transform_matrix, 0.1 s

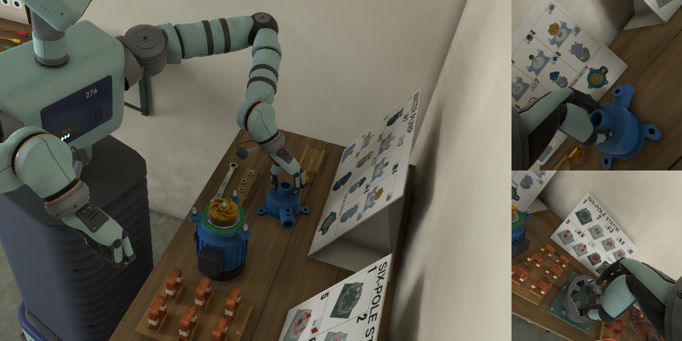R 478 -238 266, 0 -1 -100, 99 14 0, 11, tips 14 23 91, 14 56 91, 6 36 62. L 500 272 64, 0 0 -100, -97 -23 0, 28, tips 13 -18 104, 20 -58 105, 6 -59 105. Base. Camera 932 -545 938, -40 63 -67, 80 59 8
right matrix: -0.137 0.991 -0.004 0.478 0.991 0.137 -0.008 -0.238 -0.007 -0.005 -1.000 0.266; gripper: 0.011; thumb: 0.014 0.023 0.091; index: 0.014 0.056 0.091; middle: 0.006 0.036 0.062
left matrix: 0.235 -0.972 0.002 0.500 -0.972 -0.235 0.002 0.272 -0.001 -0.003 -1.000 0.064; gripper: 0.028; thumb: 0.013 -0.018 0.104; index: 0.020 -0.058 0.105; middle: 0.006 -0.059 0.105
base: 0.000 0.000 0.000

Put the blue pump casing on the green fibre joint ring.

right matrix: -0.137 0.991 -0.003 0.478 0.991 0.137 -0.007 -0.238 -0.007 -0.004 -1.000 0.266; thumb: 0.013 0.022 0.091; index: 0.014 0.056 0.092; middle: 0.006 0.036 0.063
left matrix: 0.234 -0.972 0.002 0.500 -0.972 -0.234 0.002 0.272 -0.001 -0.002 -1.000 0.067; gripper: 0.013; thumb: 0.014 -0.039 0.098; index: 0.018 -0.047 0.102; middle: 0.005 -0.048 0.102
